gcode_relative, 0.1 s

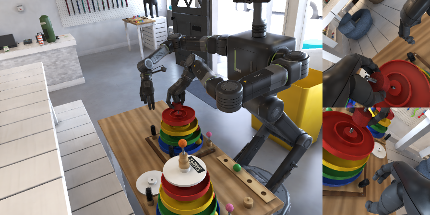R 480 -275 202, 0 0 -100, 40 92 0, 49, tips 15 15 124, 23 79 125, 6 79 125, -10 41 66, -21 39 60. L 411 -101 260, 0 1 -100, -100 6 0, 36, tips 15 -21 124, 24 -72 125, 6 -71 125, -10 -42 56, -22 -42 51. Base. Camera 890 879 845, -33 -81 -48, -90 42 -10

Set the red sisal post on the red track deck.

T1 G91 G1 X0.0 Y0.4 Z0.1
T2 G91 G1 X0.5 Y0.2 Z-2.4 A0.0 B-0.1 C0.3 S21.1
